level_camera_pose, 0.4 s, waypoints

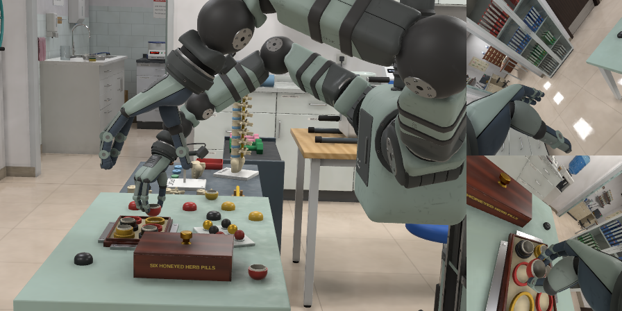R -176 411 1486, 1 100 0, -63 1 -77, 31, tips 13 15 105, 20 60 106, 5 59 105, -9 36 47. L -105 173 844, 0 100 0, 100 0 -4, 81, tips 13 10 103, 18 -89 104, 3 -89 105, -11 -90 102. Base. Camera 482, 1 19 98, 100 -3 0
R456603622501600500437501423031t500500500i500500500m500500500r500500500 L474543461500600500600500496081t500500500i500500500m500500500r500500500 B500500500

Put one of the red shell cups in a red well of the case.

R456610621501600500437501423033t500499500i500501500m500501500
